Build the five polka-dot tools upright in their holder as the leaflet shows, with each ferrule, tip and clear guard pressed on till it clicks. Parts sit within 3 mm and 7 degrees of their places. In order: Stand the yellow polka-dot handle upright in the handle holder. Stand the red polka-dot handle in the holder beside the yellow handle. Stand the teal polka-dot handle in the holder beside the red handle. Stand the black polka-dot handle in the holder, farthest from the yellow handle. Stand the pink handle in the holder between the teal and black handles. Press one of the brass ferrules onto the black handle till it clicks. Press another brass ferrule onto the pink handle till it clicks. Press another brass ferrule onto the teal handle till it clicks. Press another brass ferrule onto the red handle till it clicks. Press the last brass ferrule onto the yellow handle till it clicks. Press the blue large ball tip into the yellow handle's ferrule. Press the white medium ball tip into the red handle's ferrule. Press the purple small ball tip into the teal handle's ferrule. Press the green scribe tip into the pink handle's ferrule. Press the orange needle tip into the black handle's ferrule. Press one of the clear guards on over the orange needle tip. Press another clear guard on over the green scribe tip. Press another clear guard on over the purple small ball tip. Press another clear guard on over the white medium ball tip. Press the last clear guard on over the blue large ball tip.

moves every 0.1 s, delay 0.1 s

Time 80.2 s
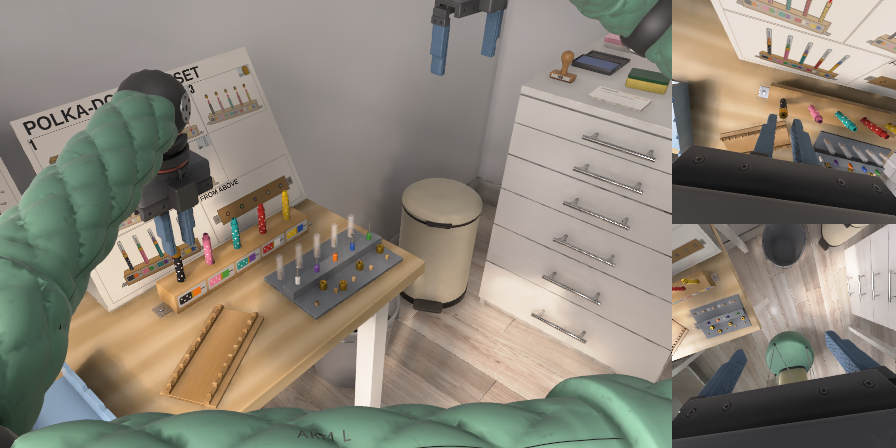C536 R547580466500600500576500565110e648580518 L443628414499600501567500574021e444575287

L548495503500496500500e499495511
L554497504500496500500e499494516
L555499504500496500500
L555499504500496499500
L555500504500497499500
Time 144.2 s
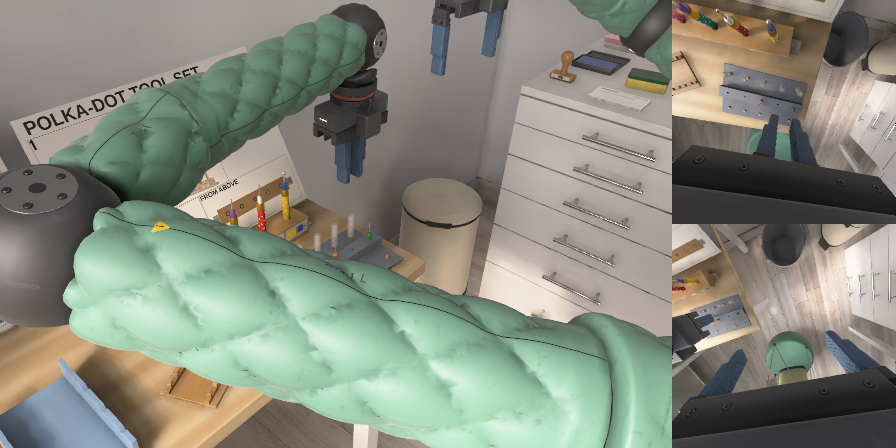C536 R547580467500600500576500565110e647579518 L506618444499600500571500570017e447563332

L512535501
L505537500
L501528499
L501519499
L501508499
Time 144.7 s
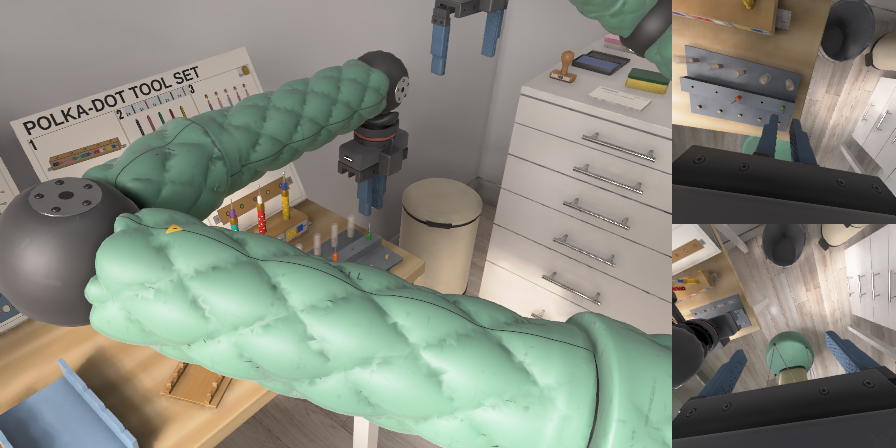C536 R547580467500600500576500565110e647580518 L513635445500600500571500570017e447570338

hold
hold
hold
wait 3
L500498499
hold
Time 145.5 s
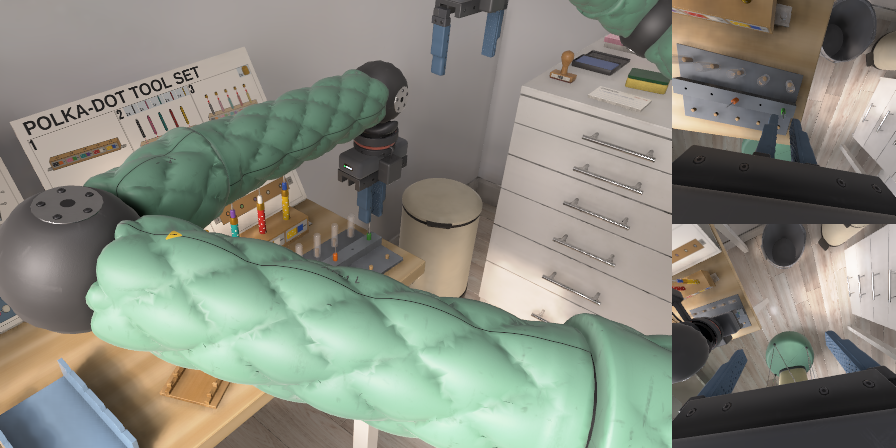C536 R547580467500600500576500565110e647580518 L513637445500600500571500570017e447572338

hold
hold
L501505499
L501512499499501499500e500508505
L500516499e500509505
L500515499500500500500
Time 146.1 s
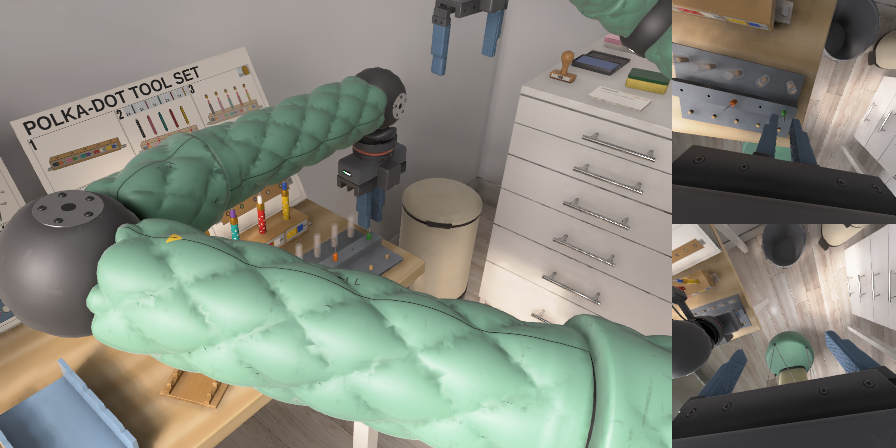C536 R547580467500600500576500565110e647579518 L512641444500600499572500569017e447573338

L501515499
L501513499
L501508499
L501502500
L501499500
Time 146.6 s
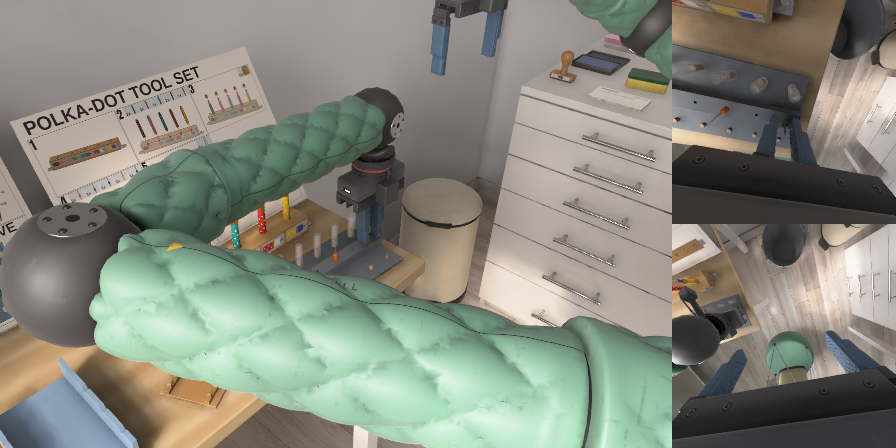C536 R547580467500600500576500565110e647579518 L512647444500600499572500570017e447576338

L501499500500500500482
hold
hold
hold
L501497499
L501491499
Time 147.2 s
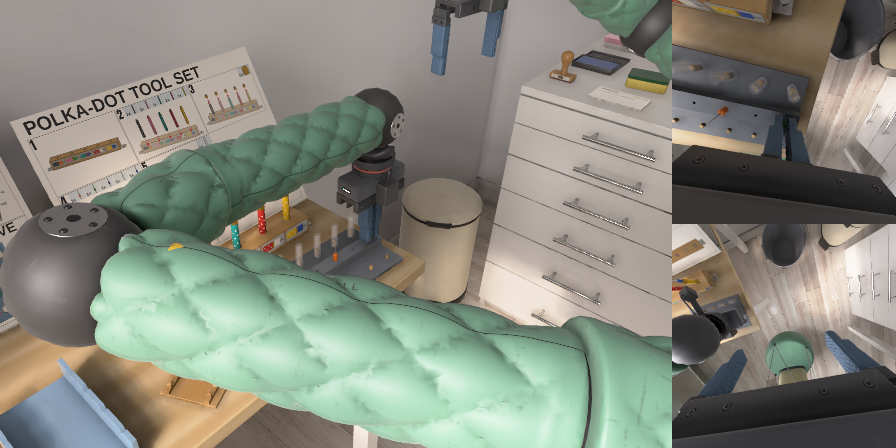C536 R547580467500600500576500565110e647579518 L512647444500600499572500570006e447576338

L500485499
L500480500
L501477500
L501469500e502486501
L500460499
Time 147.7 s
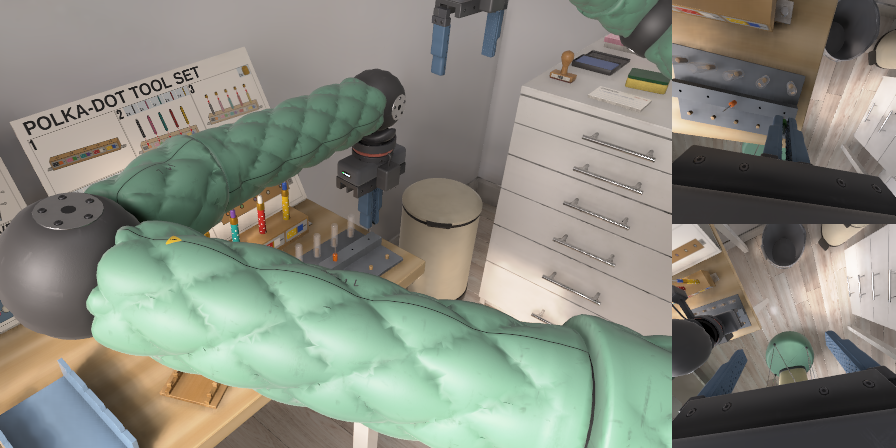C536 R547580467500600500576500565110e647579518 L512639444500600500572500570006e447573338

L495454498500499500500
L489457495
L475467491500499500500
L462478486500499500500e496497474
L453488482500498500500e494502466
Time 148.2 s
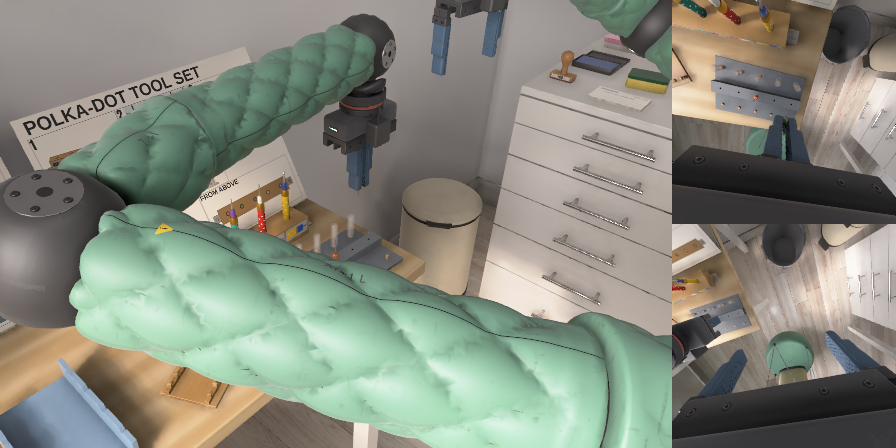C536 R548580467500600500576500565110e647579518 L505620442500600500571500571006e447565332

L449495481e495506468
L448499481500498501500e495510468
L447499481e496510470
L449499481e497510473
L449498481499499500500e498509475
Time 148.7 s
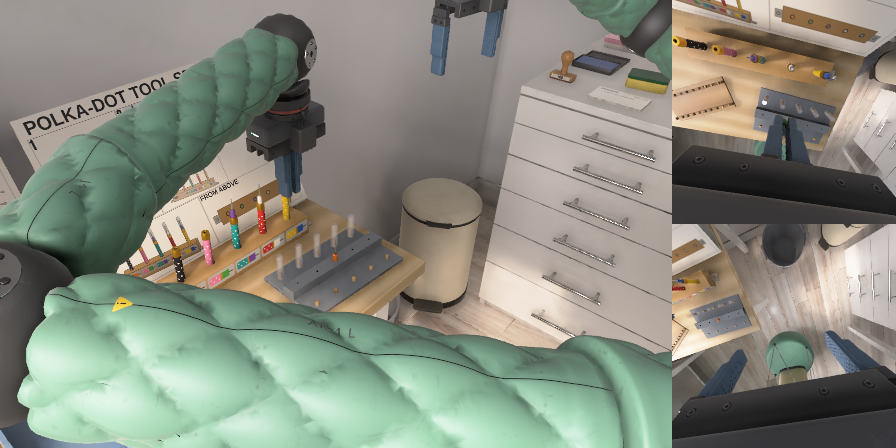C536 R547580466500600500576500565110e647579518 L478618433500600500569500572006e444567313

L450498482500498500500e499508478
L452499483e499508480
L459502486e499508486
L467506491e499508495
L480510497e499507503
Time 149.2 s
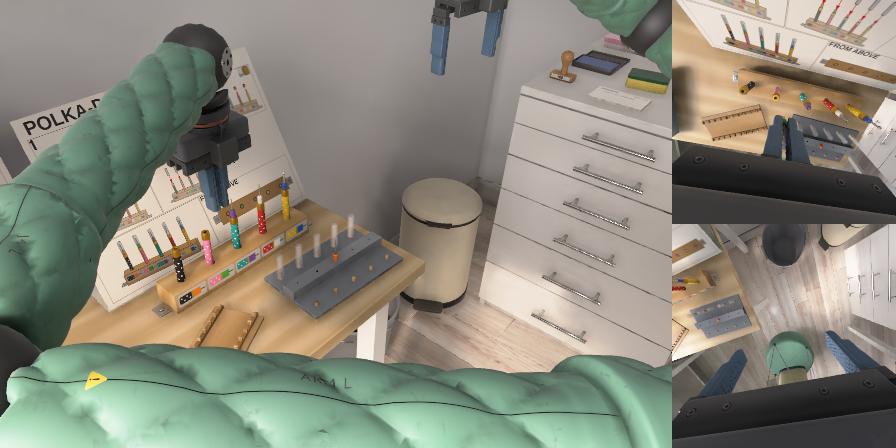C536 R547580466500600500576500565110e647579518 L453619425501600500568499573006e444570299

L490510501
L498506502
hold
hold
hold
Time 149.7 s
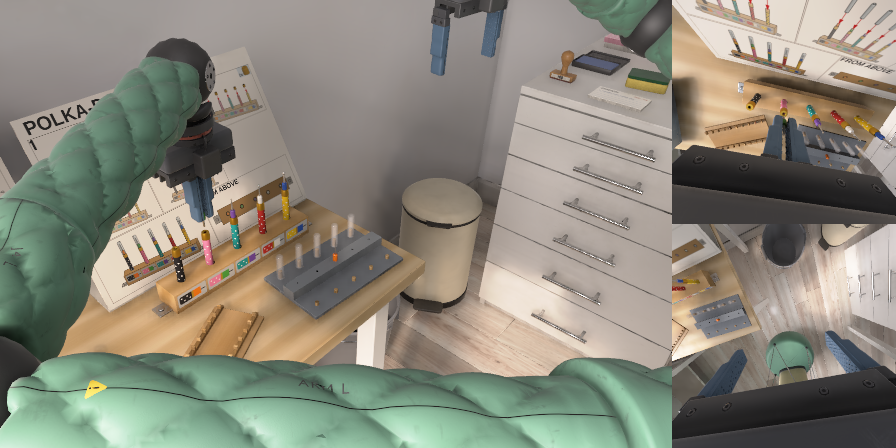C536 R547580466500600500576500565110e648579518 L449623425501600500568500573006e443572298

hold
L501499500
hold
hold
L502498500
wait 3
L501500500
L501502500
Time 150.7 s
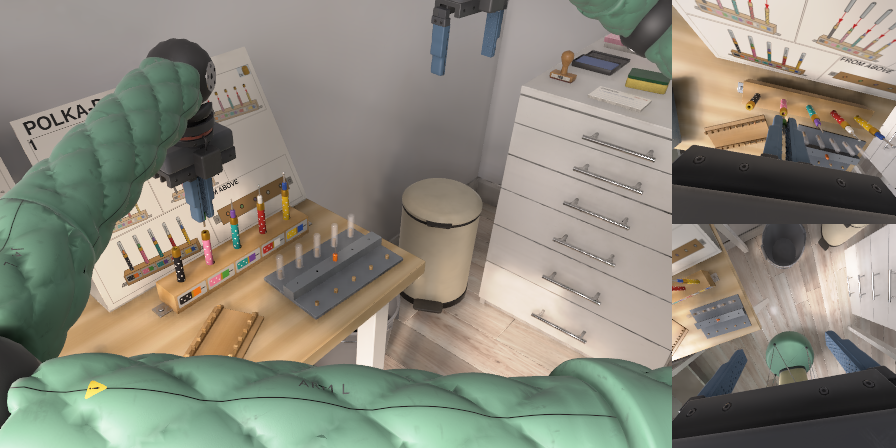C536 R547580466500600500576500565110e647579518 L449623425500600500568500573006e443572298

L502503500
L502503500
L502503500
L501504499
L501504499
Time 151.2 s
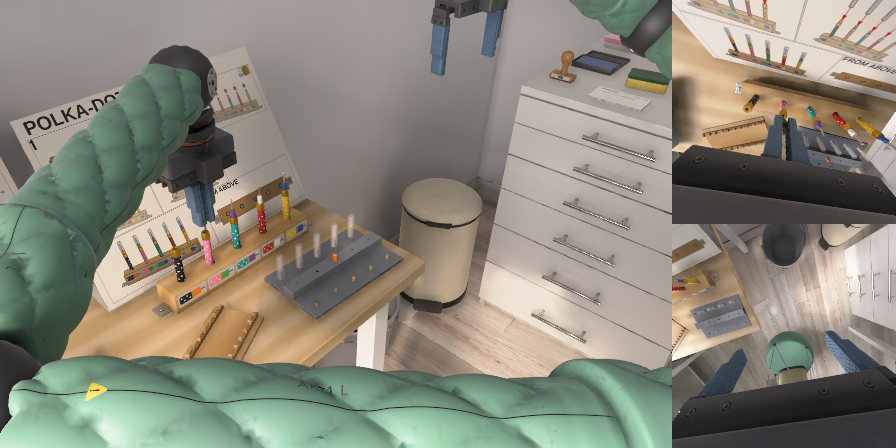C536 R547580466500600500576500565110e647579518 L449626425500600500568500573006e443573298

L501504500
L502503500
L502505500
L501505500
L501505499
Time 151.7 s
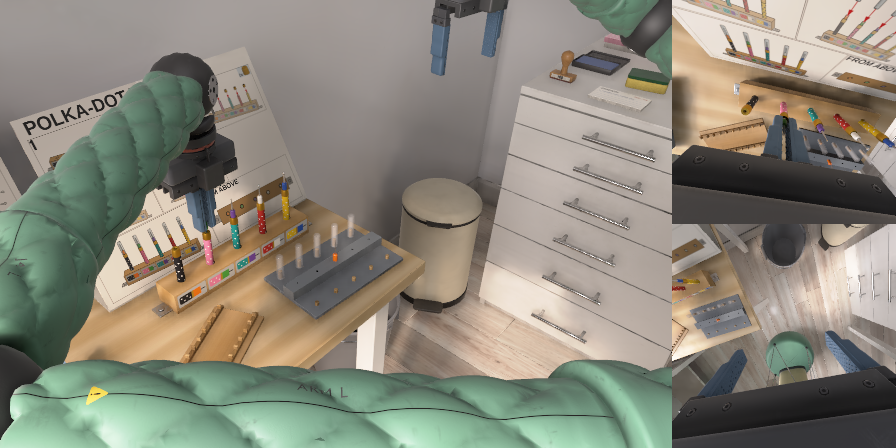C536 R547580466500600500576500565110e647580518 L449628425500600500568500573006e443574298

L501506499
L501508500
L501507500
hold
hold
L501502500
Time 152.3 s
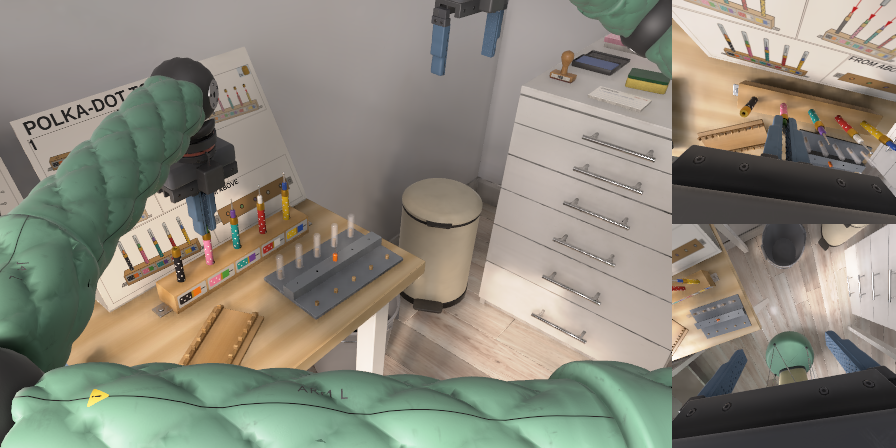C536 R547580466500600500576500565110e647580518 L449629425500600500568500573006e443575298

L501499500500500500514
L501499500500500500511
L502498500
hold
L502495500
L501489500
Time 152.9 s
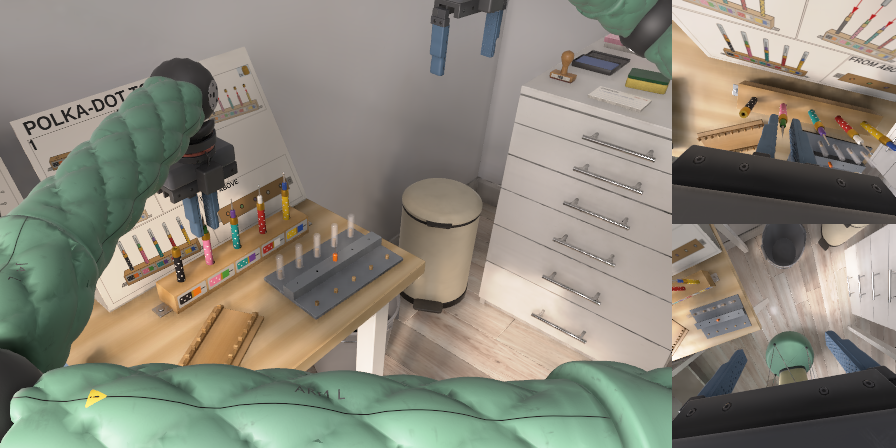C536 R547580466500600500576500565110e647579518 L449629425501600500568500573017e443575298

L501481500
L503474500e501490507
L506471501
L518476502500501501500
L532484504
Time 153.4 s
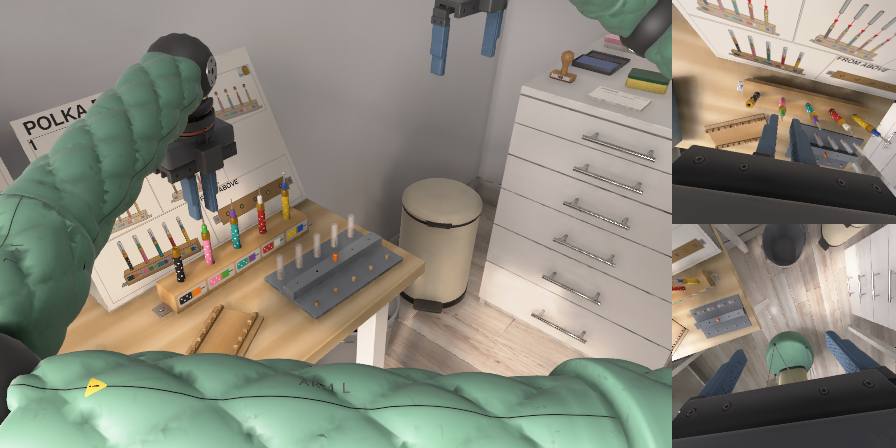C536 R547580466500600500576500565110e647580518 L450620425500600500568500573017e444571299

L546492505499502500500
L553496507500502500500e500495520
L559499507500502500500e500495522
L558499507500502500500e501494526
L557501507
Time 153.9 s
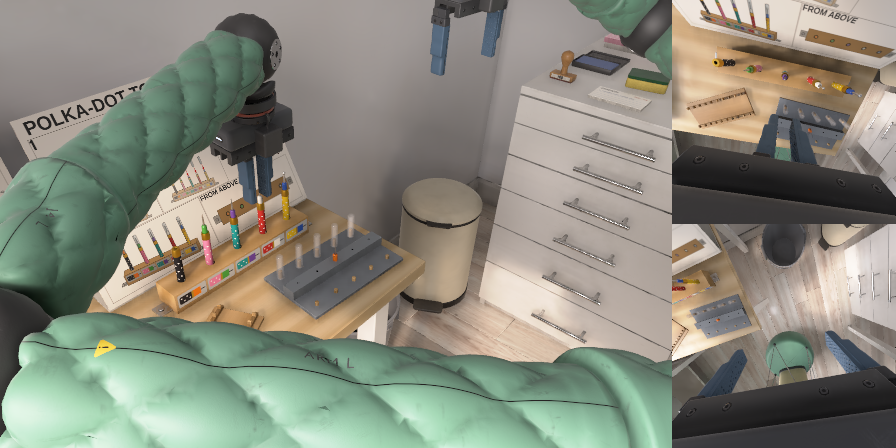C536 R547580466500600500576500565110e647579518 L473616428499600500570500571017e444567305

L555505507500502499500
L543516505
L531527503
L518536501e499514515
L508539500500500500500
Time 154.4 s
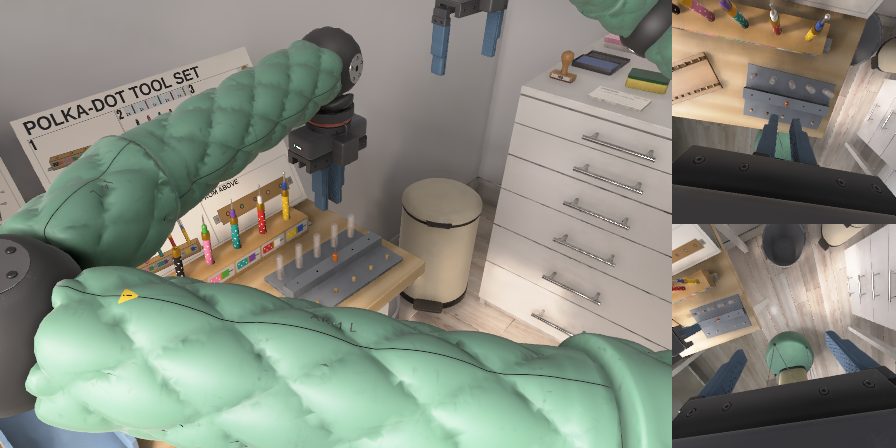C536 R547580466500600500576500565110e647580518 L496623430500600500572500570017e444568316

L502532500
L500520499
L501508500
L501502500
L501499500
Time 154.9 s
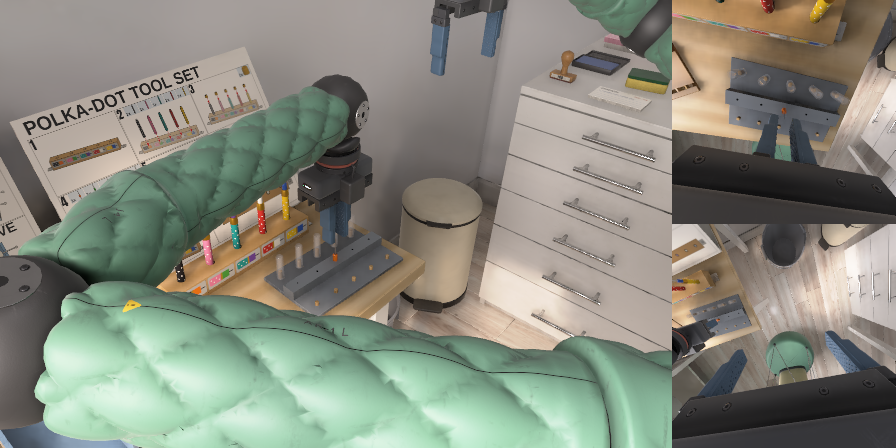C536 R547580466500600500576500565110e647579518 L498637431500600500572500570017e443573317

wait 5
L501498499
hold
hold
hold
L501504500
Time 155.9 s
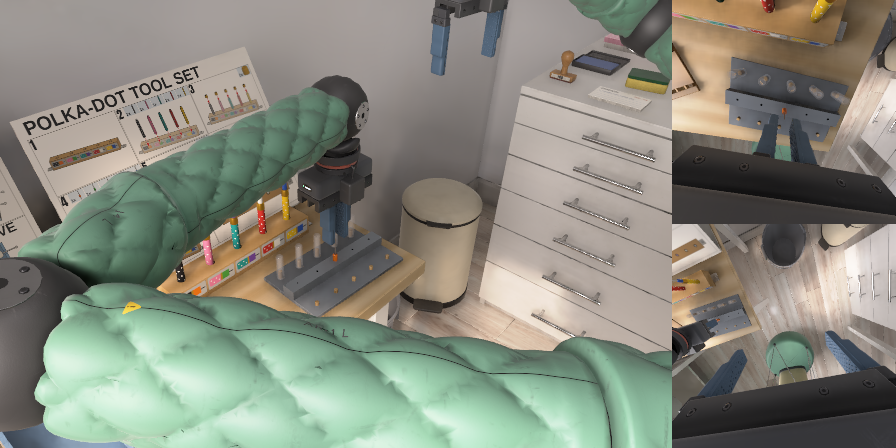C536 R547580466500600500576500565110e647579518 L498637430500600500572500570017e443573317

L502511500
L502515500
L501515500
L500514499
L501513499e500505505
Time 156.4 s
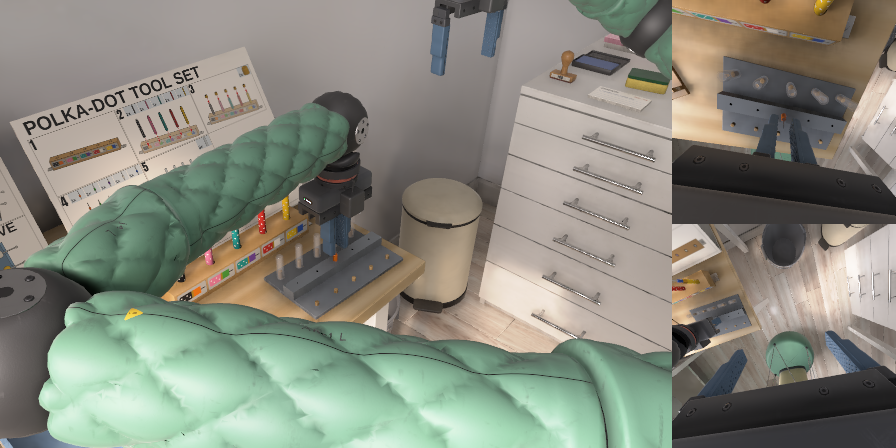C536 R547580466500600500576500565110e647580518 L498644431500600500572500570017e443576318

L501508499e500503504
L501502500
hold
hold
L501498500500500500482
hold
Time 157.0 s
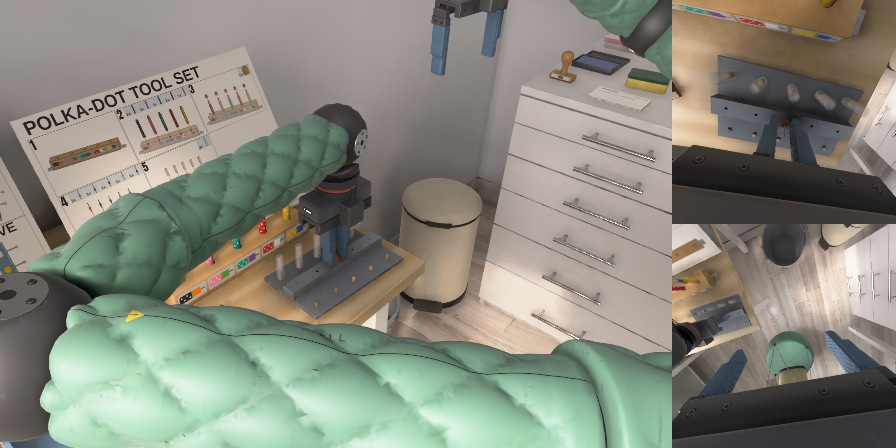C536 R547580466500600500576500565110e647580518 L498647430500600500572500570017e443577318

hold
hold
L501495500
L501488500
L501481500
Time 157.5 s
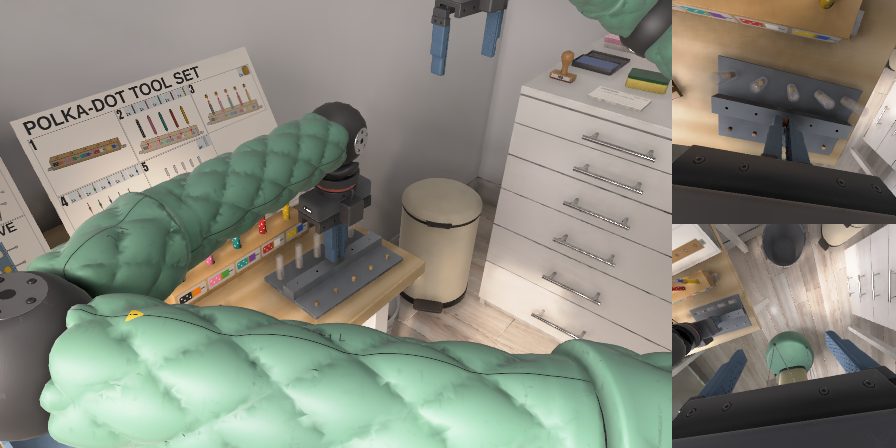C536 R547580466500600500576500565110e647580518 L498646430500600500572500570006e443577318

L502477500
L502470500
L501460500e502484502
L497454498500499500500e502482497
L490456496e502484493
